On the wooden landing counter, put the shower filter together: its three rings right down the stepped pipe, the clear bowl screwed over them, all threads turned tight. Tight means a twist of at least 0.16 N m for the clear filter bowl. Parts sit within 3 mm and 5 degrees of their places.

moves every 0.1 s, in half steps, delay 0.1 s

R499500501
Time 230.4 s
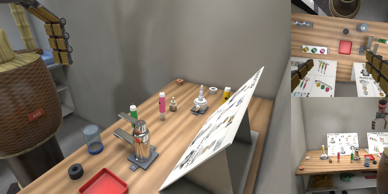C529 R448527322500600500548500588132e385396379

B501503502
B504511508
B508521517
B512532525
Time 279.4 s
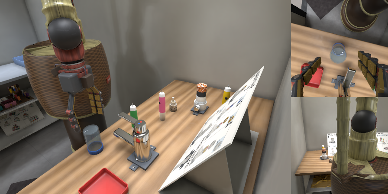C529 R447585370500600500535500594100e430421408

hold
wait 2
R498500504
hold
hold
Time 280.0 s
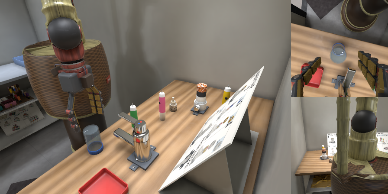C529 R447585370500600500535500594100e430421408

hold
R499512499
R497524494
R497538497
R499548499
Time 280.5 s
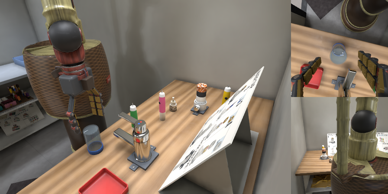C529 R447588370500600500535500594100e431423406

R498554504
R499552501
R497542503
R497530503
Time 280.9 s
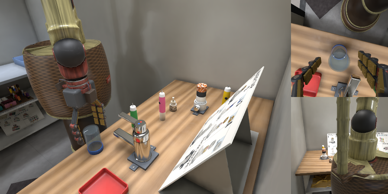C529 R447599369500600500535500594100e433432400

R498514504
R499504501
R499500501
hold
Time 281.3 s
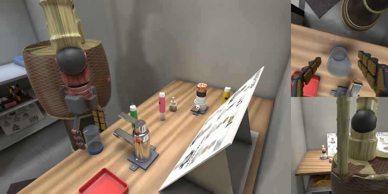C529 R447603369500600500535500594100e434435398

R499500501500500500460
R499500501500500500460
R499500501500500500460
hold
R499500501500500500460
R499500501500500500460
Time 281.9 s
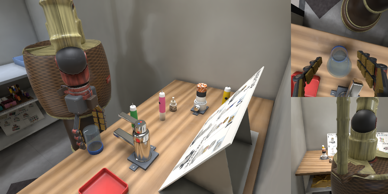C529 R447603369500600500535500594092e434435398

R497500503500500500466
hold
hold
hold
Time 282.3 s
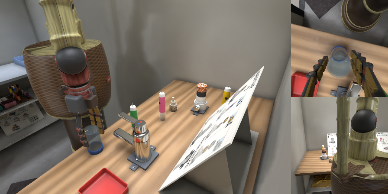C529 R446603369500600500535500594058e434435398

R500502503
hold
R499502501499500499494
hold
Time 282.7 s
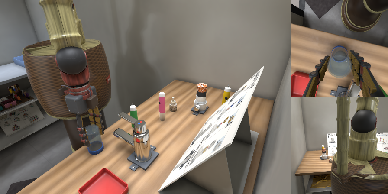C529 R447603369500600500535500594054e434435398

hold
hold
hold
hold
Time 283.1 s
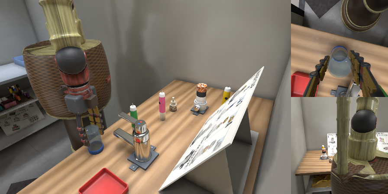C529 R447603369500600500535500593054e434435398

hold
R499484501
R499462501
R499434501
R498416504
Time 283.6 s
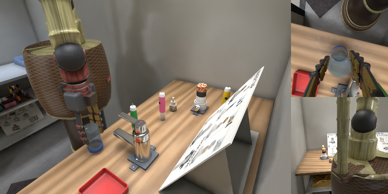C529 R447599369500600499535500594054e433431401

R499402501
R499396501
R503398503
R510406507
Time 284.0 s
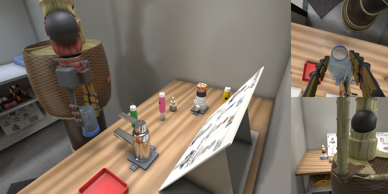C529 R447578369500600499535501594054e428416413

R529422516501498501500
R547440527501494501500
R559462532503482500500
R563478534501470499500
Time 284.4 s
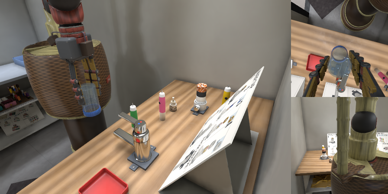C529 R453561372499600499534501594054e426406425

R566490534501464499500
R566496537501464499500
R566500537501464499500
R564500535500464497500
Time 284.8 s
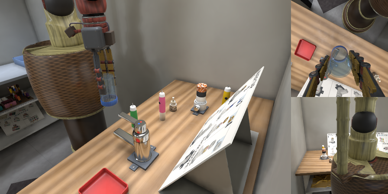C529 R467558380499600500510500599054e432405430

R564500535500464497500
R566500537501464499500
R567502536501464499500
R566502534501464499500
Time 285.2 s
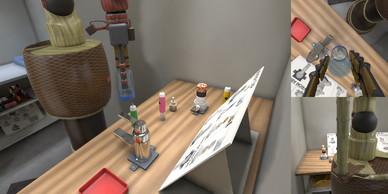C529 R481558387499600500483500599054e438406433

R564500535501464499500
R564500535500464497500
R564502535500466497500
R566500534501466499500
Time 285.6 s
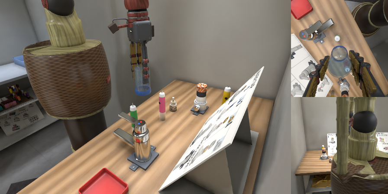C529 R496558395499600500457500590054e446407436

R564500535501464499500
R564502535501464499500
R564500535500464497500
R566500534501466499500
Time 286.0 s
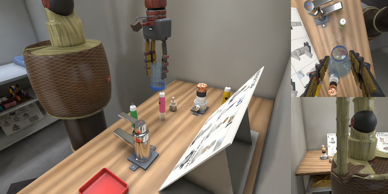C529 R511558402499600500435500576054e453410439

R566500534501466499500
R564502535501464499500
R563500537500464497500
R564498535500466497500
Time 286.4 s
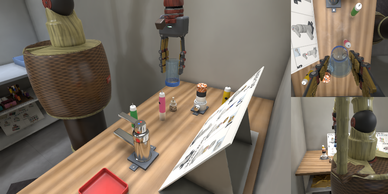C529 R526558410499600500417499556054e461413442

R566500534501466499500
R566502534501466499500
R564502535500464497500
R563500534499466499500
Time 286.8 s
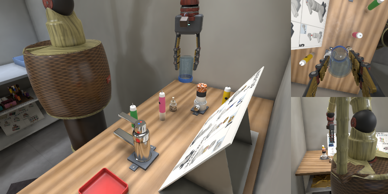C529 R540558418499600500405499532054e469417445

R564504535500474500500
R564510535501482499500
R553516527500490497500
R535522519
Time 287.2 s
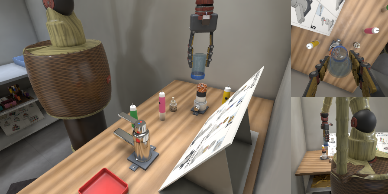C529 R555559425499600500401499512054e478423448

R517526509
R504526504
R497516500
hold
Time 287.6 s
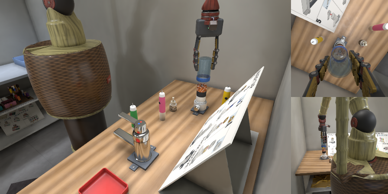C529 R560564428500600500401500511054e482428449

R497500500
hold
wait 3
R497500497
hold
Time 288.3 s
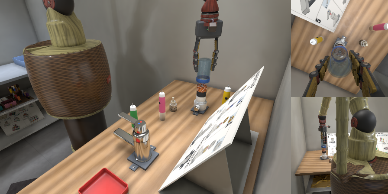C529 R560565428500600500401500511054e483428449

R497500500
hold
hold
R497512500
R496526498
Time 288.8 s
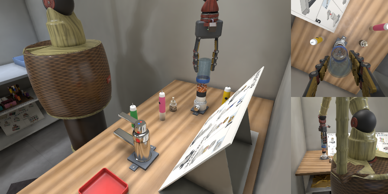C529 R560565428500600500401500511054e483428449

R496532498
R499530499
R499532501
R497538500
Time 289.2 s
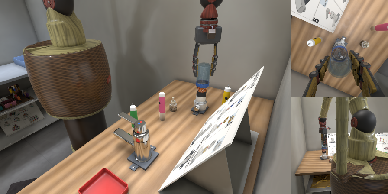C529 R560571427500600500401500511054e485431448

R497542500
R497544500
R497546500
R499544501
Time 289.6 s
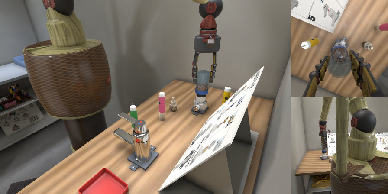C529 R560580427500600500401500511054e488437447

R499538501
R497530500
R497522500
R497516500
